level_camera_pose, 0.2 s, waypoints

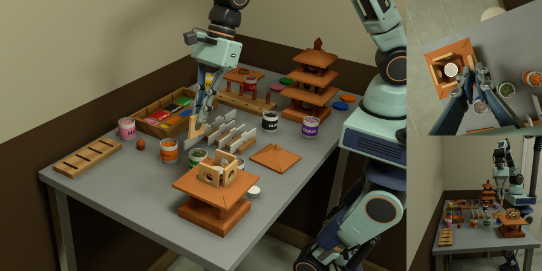R 10 505 962, -22 94 -28, -78 1 63, 6. Base. Camera 748, 2 51 86, 100 -4 0
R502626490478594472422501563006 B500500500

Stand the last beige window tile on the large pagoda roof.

R507627484480593470418501557000
